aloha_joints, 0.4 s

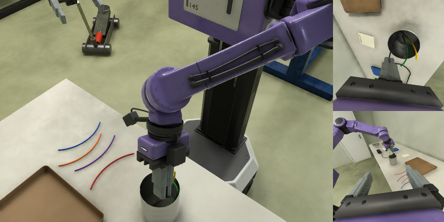R joints 145 98 46 127 132 55 -71, 439 -204 299, 34 91 -26, 94 -35 0, 94. L joints 124 28 45 85 75 75 -71, 646 237 153, 38 25 -89, -92 22 -33, 3. Torso joints 745. Camera 892 449 742, -53 -43 -74, -63 78 0
[2.166, 0.486, 0.785, 1.478, 1.307, 1.307, -1.243, 0.03, 2.525, 1.719, 0.801, 2.211, 2.298, 0.953, -1.235, 1.00, 0.745]

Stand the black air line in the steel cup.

[2.157, 0.485, 0.784, 1.479, 1.301, 1.300, -1.234, 0.23, 2.525, 1.719, 0.801, 2.210, 2.299, 0.953, -1.236, 1.00, 0.745]
